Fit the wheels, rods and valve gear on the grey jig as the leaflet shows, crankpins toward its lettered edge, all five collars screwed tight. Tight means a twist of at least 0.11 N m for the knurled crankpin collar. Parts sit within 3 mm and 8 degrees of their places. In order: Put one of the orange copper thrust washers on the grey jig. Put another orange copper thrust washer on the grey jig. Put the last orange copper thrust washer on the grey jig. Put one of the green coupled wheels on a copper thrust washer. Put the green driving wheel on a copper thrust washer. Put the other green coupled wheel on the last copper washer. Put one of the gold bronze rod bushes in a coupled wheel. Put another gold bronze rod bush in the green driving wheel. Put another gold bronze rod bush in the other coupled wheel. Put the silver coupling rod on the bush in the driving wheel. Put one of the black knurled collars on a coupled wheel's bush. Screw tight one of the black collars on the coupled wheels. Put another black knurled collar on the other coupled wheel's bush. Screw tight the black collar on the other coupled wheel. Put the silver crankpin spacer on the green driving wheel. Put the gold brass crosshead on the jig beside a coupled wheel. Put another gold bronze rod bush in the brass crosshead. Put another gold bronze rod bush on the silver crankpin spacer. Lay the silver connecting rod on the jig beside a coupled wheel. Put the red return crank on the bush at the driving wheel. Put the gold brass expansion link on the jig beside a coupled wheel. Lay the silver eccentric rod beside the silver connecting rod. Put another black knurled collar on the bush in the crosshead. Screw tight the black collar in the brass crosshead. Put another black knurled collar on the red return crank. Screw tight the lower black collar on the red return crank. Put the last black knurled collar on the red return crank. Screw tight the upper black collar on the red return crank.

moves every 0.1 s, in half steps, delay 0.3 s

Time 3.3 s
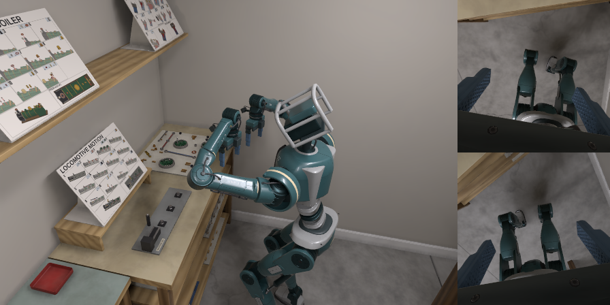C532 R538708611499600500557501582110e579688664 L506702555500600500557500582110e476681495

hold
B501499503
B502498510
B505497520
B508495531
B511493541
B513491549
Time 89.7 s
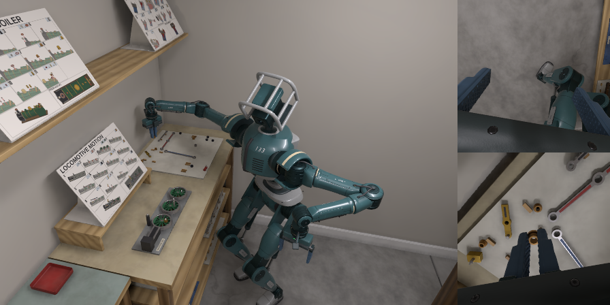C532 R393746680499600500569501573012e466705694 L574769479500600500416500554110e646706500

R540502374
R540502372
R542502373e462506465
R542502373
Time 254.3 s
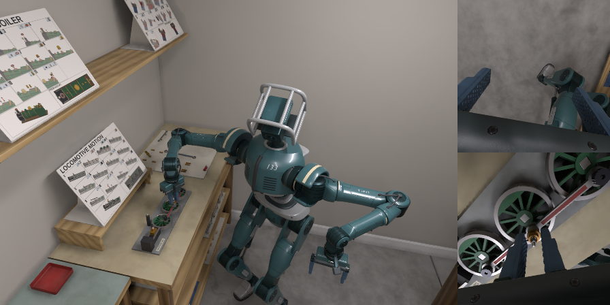C532 R439757550500600500569501572020e441713624 L600769453500600500406500535110e666706489

R495488621500546500500
R494496623500556500500
R495498619502564499500
R496500609502566499500
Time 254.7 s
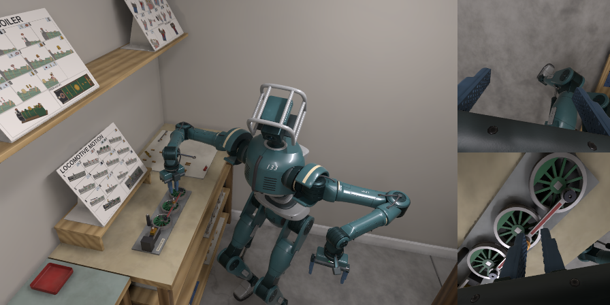C532 R438750562499600499579501561020e445709633 L600769453500600500406500535110e666705489

R496500600501566498500
R497500596500566500500e587470552
R497500595500568500500
R497500590502566501500
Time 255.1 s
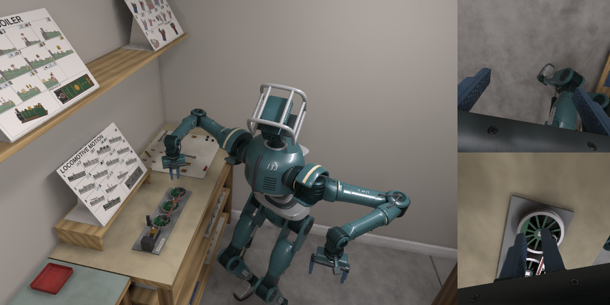C532 R437750586500600500598500519020e463699654 L600769453500600500406500535110e666705489

R495500588502566501500
R496500586500568500500
R496498586500568500500e562488517
R496500586502568501500
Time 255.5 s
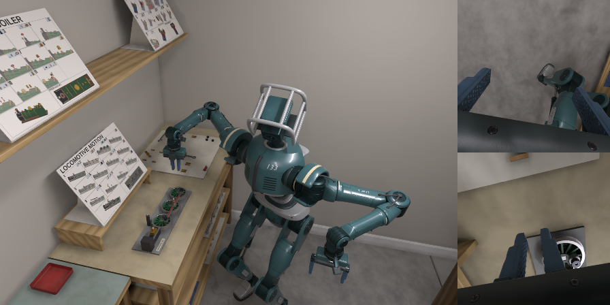C532 R436750608500600500594500466020e484691665 L600769453500600500406500535110e666706489

R496500586502566501500
R497500588500566500500
R497500590500566500500
R496500592502566501500e534494503
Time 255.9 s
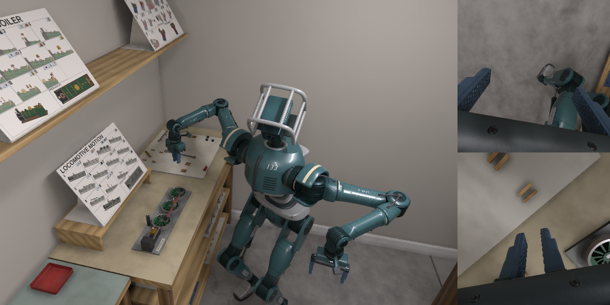C532 R434750626500600499566500425020e496688668 L600769453500600500406500535110e666705489

R497500596502568501500
R495500602500566500500
R497502605502562501500
R495510604502558501500
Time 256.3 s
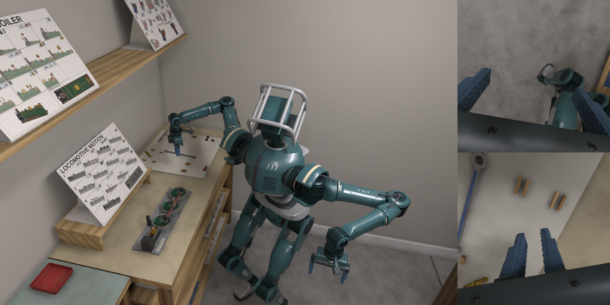C532 R433750643500600499529499404020e503686668 L600769453500600500406500535110e666705489

R497522590502548501500e501510502
R497534572502536501500
R498544547502526501500
R499546527502518501500
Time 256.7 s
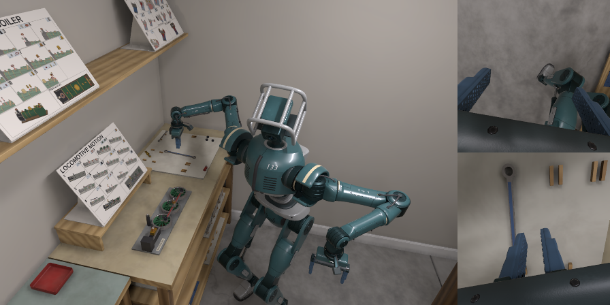C532 R432751664499600499485499401020e506685668 L600769453500600500406500535110e666705489

R499540510500510500500
R499528502
R500516500
R500508500
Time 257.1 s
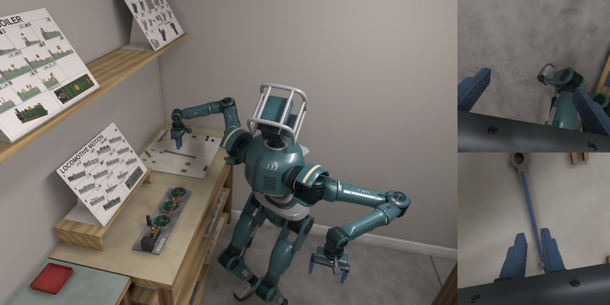C532 R432760673499600499468499405020e505688669 L600769453500600500406500535110e666705489

hold
R500502500
hold
hold
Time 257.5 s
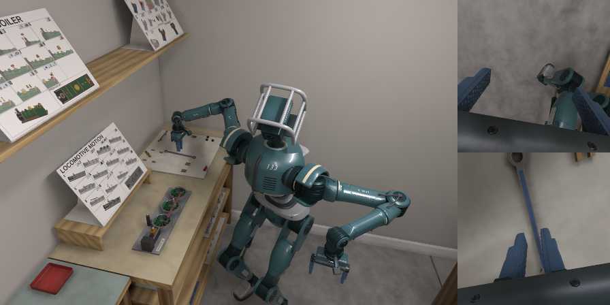C532 R432764673499600499467499406020e504689669 L600769453500600500406500535110e666705489

hold
R501512498501502502500
R501524498
R501530498
R499530498e493516502
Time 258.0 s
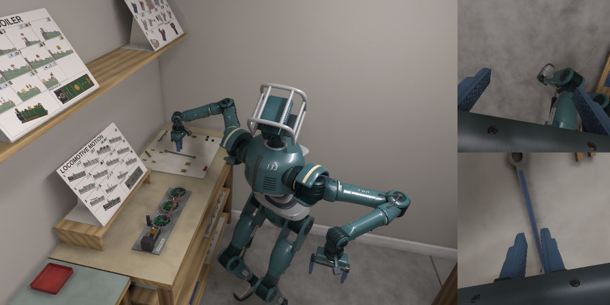C532 R432764673499600499467499406020e504689669 L600769453500600500406500535110e666705489

R501524498
R500518500
hold
R500504500
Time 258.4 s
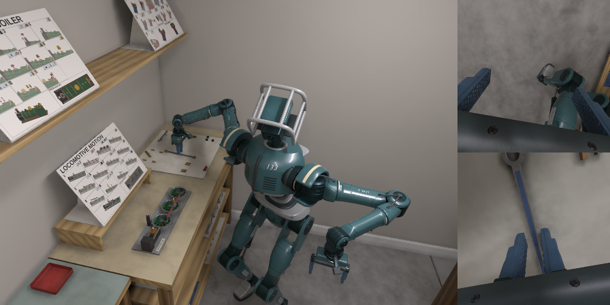C532 R432770673498600500466499406020e503692669 L600769453500600500406500535110e666705489

hold
R500500500500502500480
hold
R500500500500500500500
hold
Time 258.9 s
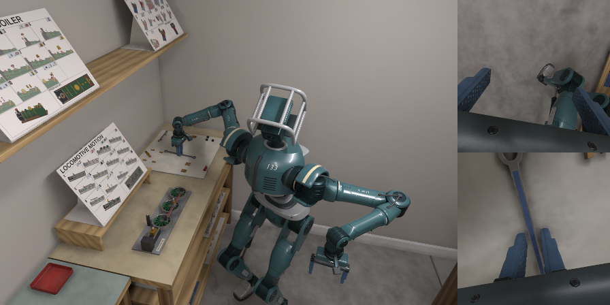C532 R432772673498600500466499406020e503692669 L600769453500600500406500535110e666705489

R500500500
hold
hold
hold
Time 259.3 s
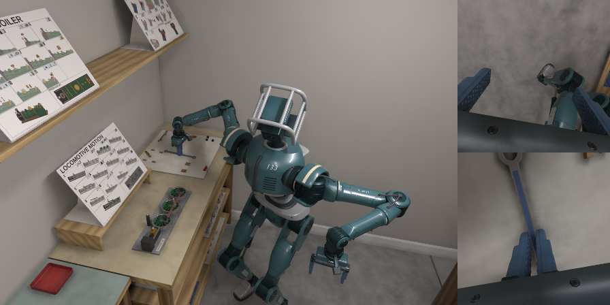C532 R432772673498600500466499406008e503692669 L600769453500600500406500535110e666705489

R500494500
R500484500
R499454496500496500500
R501426490500490500500
R502402468500484500500e520470495
R505396443500478500500e520472495
R507424411498472499500e514478495
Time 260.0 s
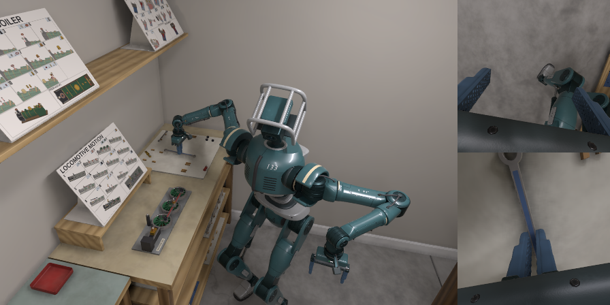C532 R432766672498600500468499405008e505689669 L600769453500600500406500535110e666705489

R512458385499466498500e501486496
R512484369499462498500e490492497
R513496367498460499500e476498498
R512500362498456499500e461502498
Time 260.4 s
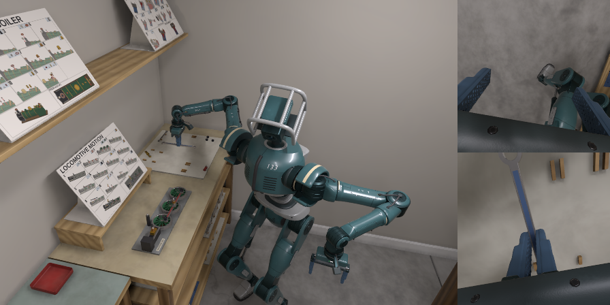C532 R433749661498600500482499402008e508685668 L600769453500600500406500535110e666705489

R511500364498454499500e447512498
R508502363498454499500
R506502363498452499500
R503500364498452499500
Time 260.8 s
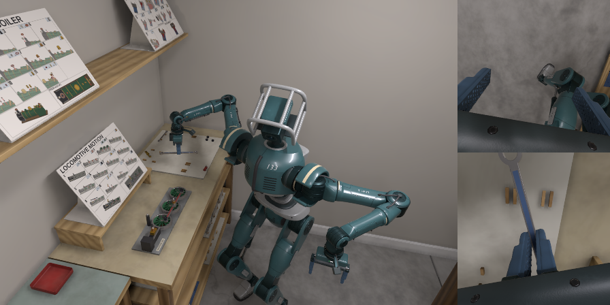C532 R436746634499600500511500401008e503683668 L600769453500600500406500535110e666705489

R499500363498450499500
R495500364498452499500
R493502364500452500500
R489502364500454500500
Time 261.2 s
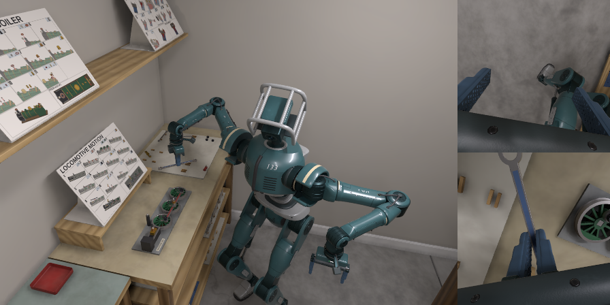C532 R438746602499600499548500412008e479689662 L600769453500600500406500535110e666705489

R486500366498458499500
R482500365498460499500
R482500367499462502500e413568367
R482500373499466502500e435540373
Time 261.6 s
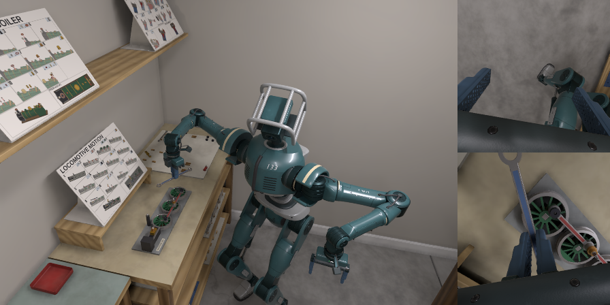C532 R437746578499600500572500430008e458700650 L600769453500600500406500535110e666705489

R482500381498472501500e452514384
R484502398498478499500e467492406
R486504413499482502500e478490422
R488506428499488502500e486498436
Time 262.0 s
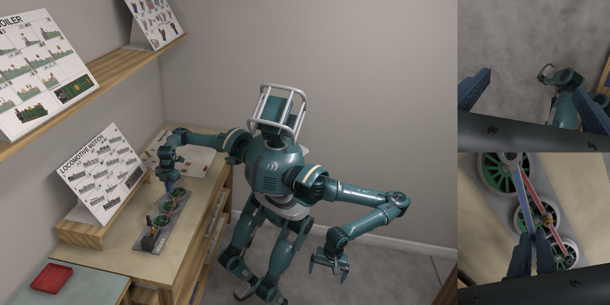C532 R434746547500600499589500454008e438714616 L600769453500600500406500535110e666706489

R490510444500492500500
R494514467498496499500
R497518487
R501514498
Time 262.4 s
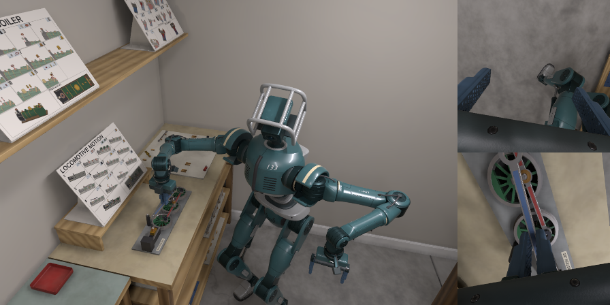C532 R432747531500600499593500464008e435713604 L600769453500600500406500535110e666705489

R500508500
hold
hold
R500500500
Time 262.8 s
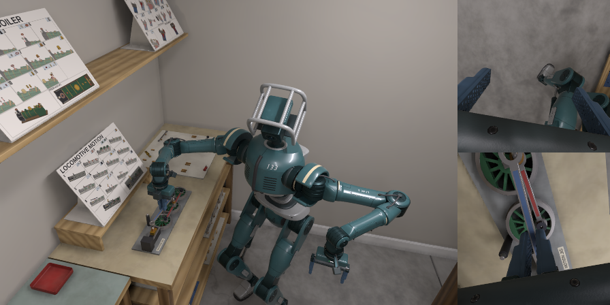C532 R431750527500600498594500466008e435715600 L600769453500600500406500535110e666705489

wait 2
R502506501
R501514502501500502500
R501520502
R500520500
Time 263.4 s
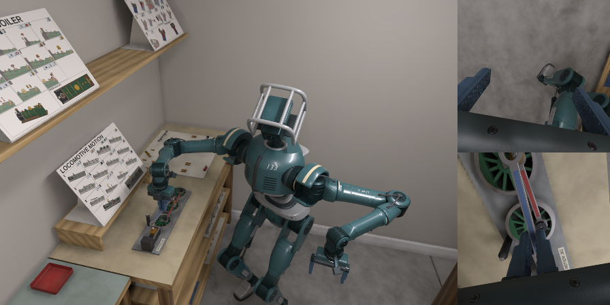C532 R431751527500600498594500466008e435715600 L600769453500600500406500535110e666705489

R500516500
R500512500
hold
R500502500
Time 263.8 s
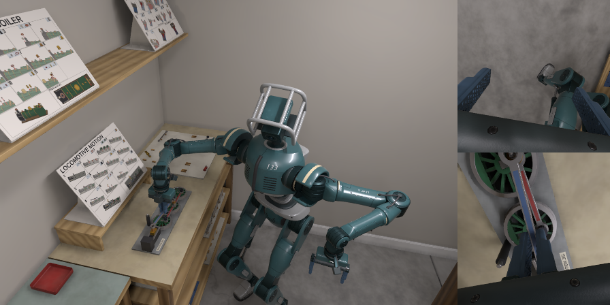C532 R431755527499600499594501466008e435716601 L600769453500600500406500535110e666705489

R500500500
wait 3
R500500500
R500502500
hold
R500502500
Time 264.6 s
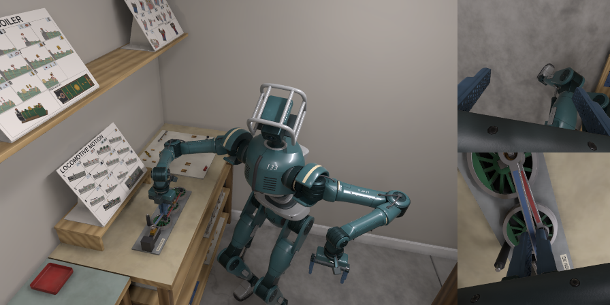C532 R431756527499600499594501466008e435717601 L600769453500600500406500535110e666705489

R500502500
hold
hold
R499500502
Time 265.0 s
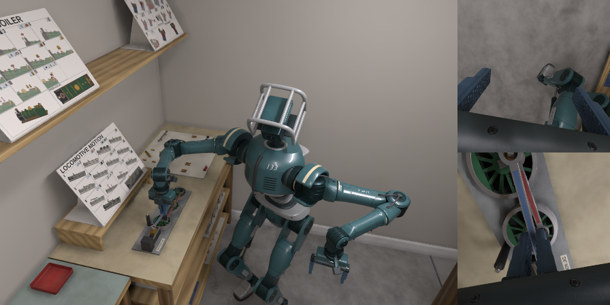C532 R431757527499600499594501466008e435717601 L600769453500600500406500535110e666705489

hold
R498500499498502501500
R499500498499500502500
R501500498500498500500
R502500499
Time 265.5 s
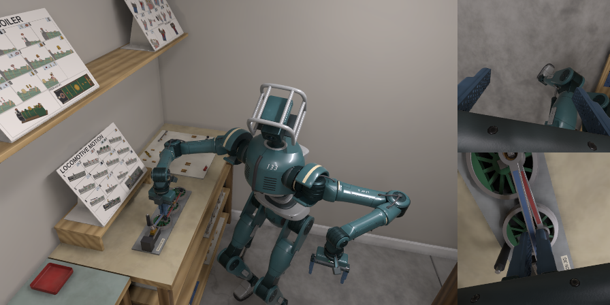C532 R431757527499600499594501466008e435717601 L600769453500600500406500535110e666705489

R504500501500500500500
R501500502500502500500
R499500504
R498500501500500500500
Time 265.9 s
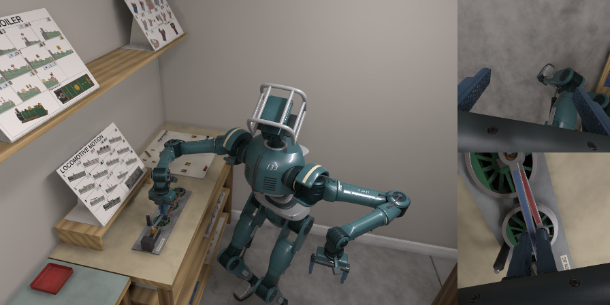C532 R431757527499600498594501466008e435717601 L600769453500600500406500535110e666705489

R496500499500498500500
R499500498
R501500496500502500500
R501500498
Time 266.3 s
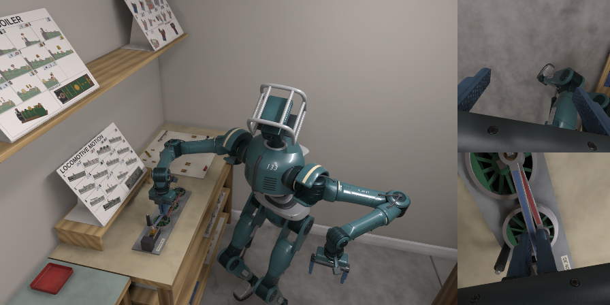C532 R431757527498600498594501466008e436717601 L600769453500600500406500535110e666705489

R500500500500500500500
R499504502
R501506502
R502508501
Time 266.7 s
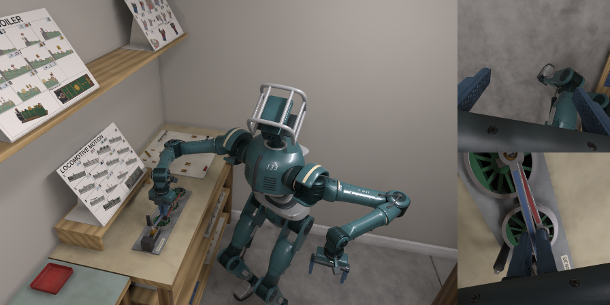C532 R431757527499600499594501466008e435717601 L600769453500600500406500535110e666705489

R500508500
R500506500
hold
hold
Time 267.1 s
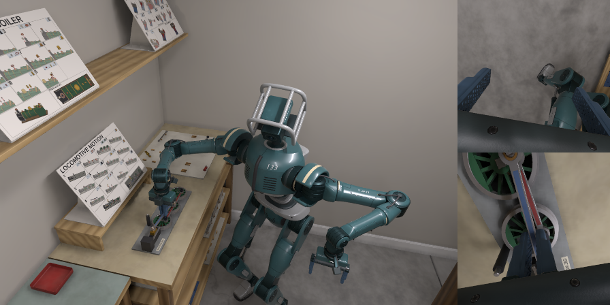C532 R431759527499600498594501466008e436718601 L600769453500600500406500535110e666705489

R500500500
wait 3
R500500500500500500514
R500502500500500500508
hold
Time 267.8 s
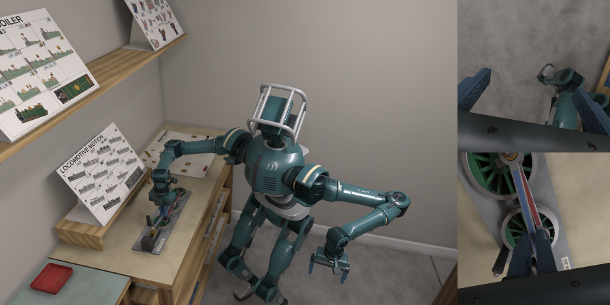C532 R431759527499600498594501466008e436718601 L600769453500600500406500535110e666705489

R500500500
hold
hold
hold
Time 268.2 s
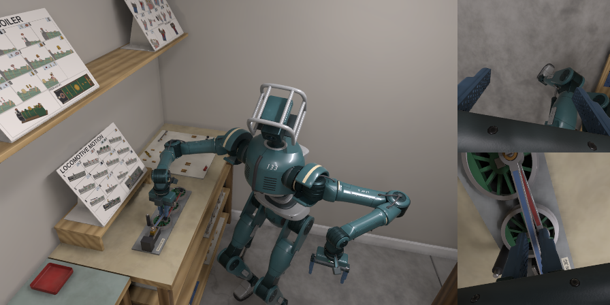C532 R431759527499600498594501466016e436718601 L600769453500600500406500535110e666705489

R500488500
R501476504
R506466531500498500500
R513464561500496500513
R521474591500492500500
R525488608501490498500
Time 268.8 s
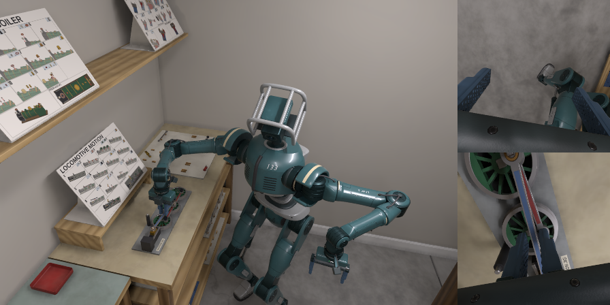C532 R431756527499600498594501466016e435717601 L600769453500600500406500535110e666705489

R527496615501488498500
R527500615502486499500
R527500617502486499500
R527500617501486498500
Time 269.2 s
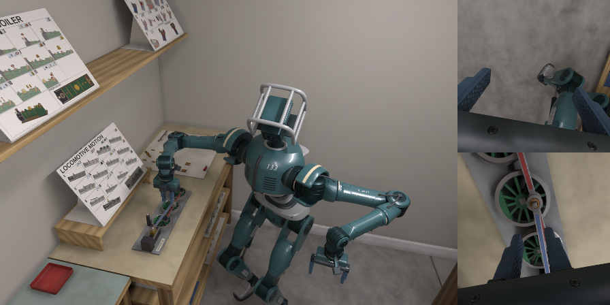C532 R435751548499600498596501471029e441712625 L600769453500600500406500535110e666705489

R527502617501486498500
R526506611501486498500
R525518600502490499500e601450573
R520530582501492498500e585466552
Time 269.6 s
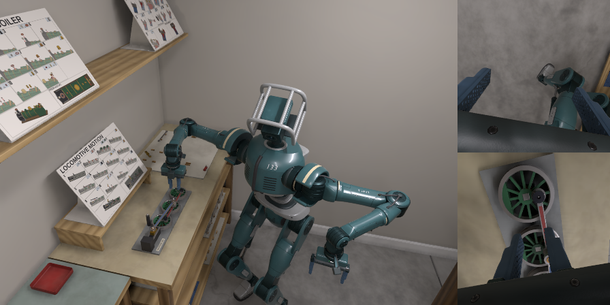C532 R440751572499600499598501481029e457702649 L600769453500600500406500535110e666705489

R511538551
R505538526500498500500
R503526511
hold
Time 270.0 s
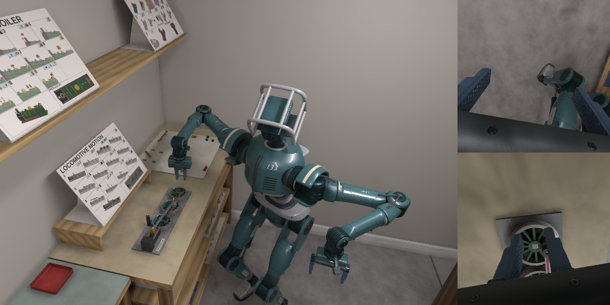C532 R445756591500600499599500489029e474694661 L600769453500600500406500535110e666705489

hold
hold
hold
hold
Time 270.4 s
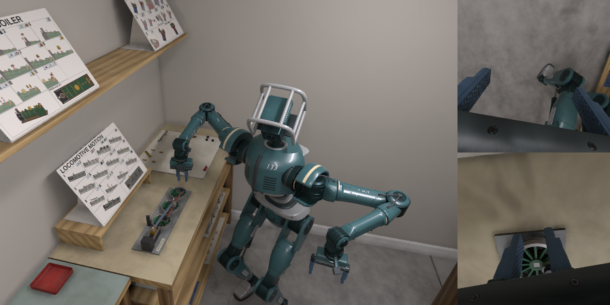C532 R445760593500600499599500489029e476693661 L600769453500600500406500535110e666705489

R499500498
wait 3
B496500495
B485499481
B471498463
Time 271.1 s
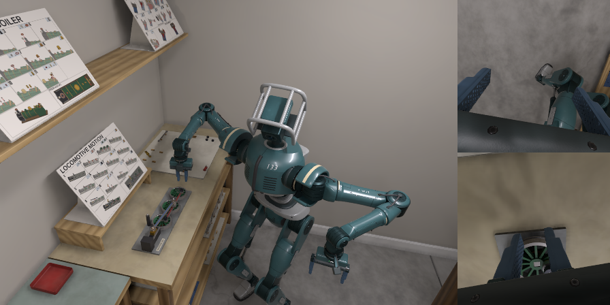C532 R445760593499600499599500489029e475693661 L600769453500600500406500535110e666705489

B459498449
B454498443
B459498448
B470499460
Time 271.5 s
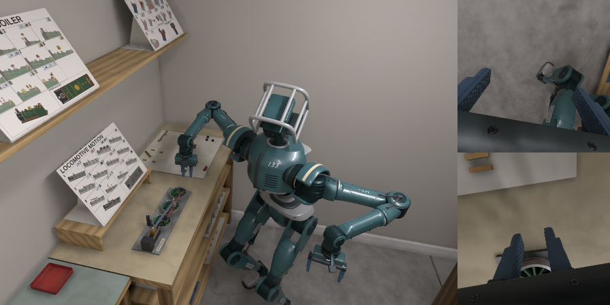C532 R453760607500600500598500482029e484693669 L597769456500600500409500542110e666705487

B485500480
hold
hold
hold
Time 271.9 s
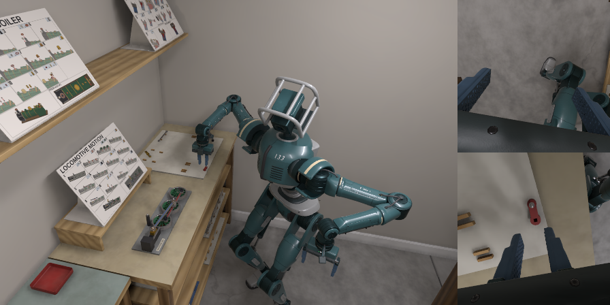C532 R472760633499600499595501468029e515693693 L594769464500600500416500554110e666705484

hold
hold
hold
R503516503
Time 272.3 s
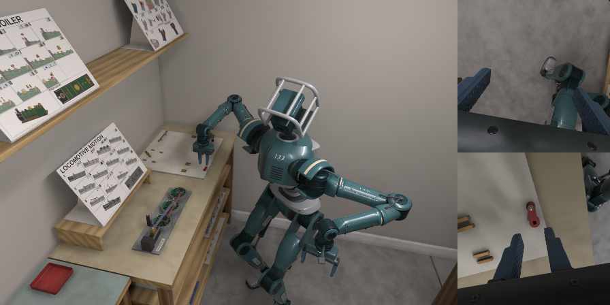C532 R471760632499600499595500469029e514693692 L594769463500600500416500554110e666705484

R505532505
R505544503
R503544503502502501500
R502538501
R500526500500500500500
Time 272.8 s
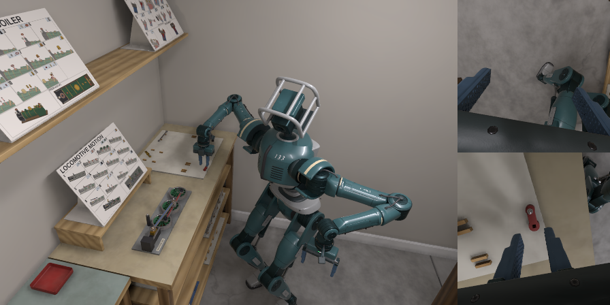C532 R471764633499600499595500469029e514693692 L594769463500600500416500554110e666705484

R500514500
hold
hold
R500498500500500500477
